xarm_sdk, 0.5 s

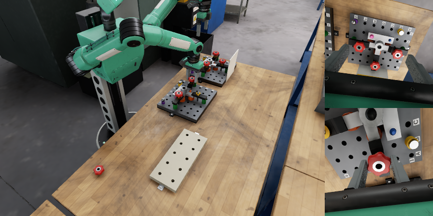R 503 194 108, 0 -1 -100, -100 -5 0, 44. L 386 453 285, 0 -1 -100, -18 98 0, 110. Base. Camera 1071 -683 824, -50 54 -67, 75 66 -4
right.set_servo_cartesian([503.4, 193.9, 107.7, -179.9, -0.3, -87.4])
right.set_gripper_position(339)
left.set_servo_cartesian([386.1, 453.5, 285.3, -179.7, -0.2, -169.7])
left.set_gripper_position(850)
base.move(0.0, 0.0, 0.0)

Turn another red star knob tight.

right.set_servo_cartesian([503.6, 194.4, 107.7, -180.0, -0.4, -88.6])
right.set_gripper_position(423)
left.set_servo_cartesian([386.2, 453.3, 285.4, -179.7, -0.2, -169.7])
base.move(0.1, -0.2, 0.0)
